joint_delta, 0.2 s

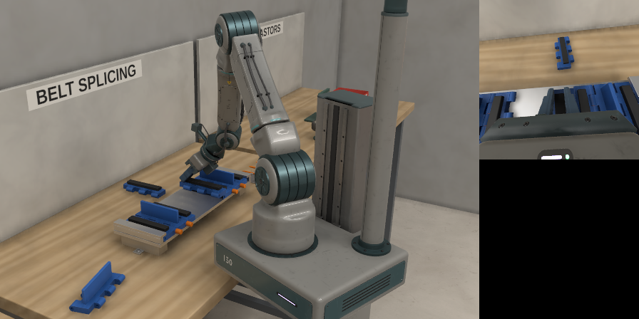R joints 103 36 -8 124 117 35 29, -27 -525 107, 25 -64 -73, -94 -35 0, 19. Torso joints 602. Base. Camera 884 839 802, -59 -72 -36, -77 64 0

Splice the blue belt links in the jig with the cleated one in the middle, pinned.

R498503503489495494510481 B500500500
